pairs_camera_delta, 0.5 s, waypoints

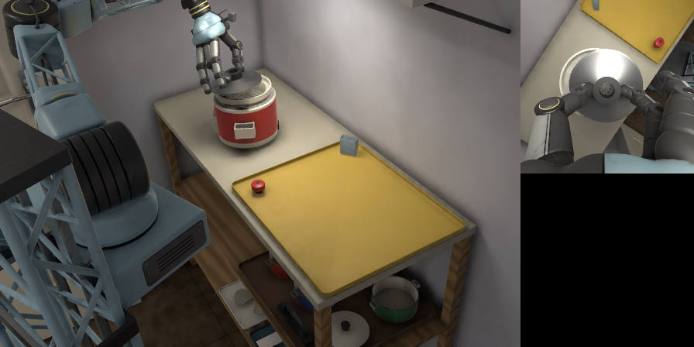R -81 -298 1627, 46 83 32, -51 54 -67, 40, tips 0 -33 175, 30 94 176, 0 30 177, -30 94 177. Camera 949, -8 -80 -59

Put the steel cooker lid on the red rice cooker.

position x=+18 y=-1 z=+26 rotation rx=-1.7 ry=+1.9 rz=-2.3 grip=-14 thumb thumb_x=+0 thumb_y=+33 thumb_z=-13 index index_x=+0 index_y=+0 index_z=+0 middle middle_x=+0 middle_y=-47 middle_z=-23 ring ring_x=+0 ring_y=+0 ring_z=+0
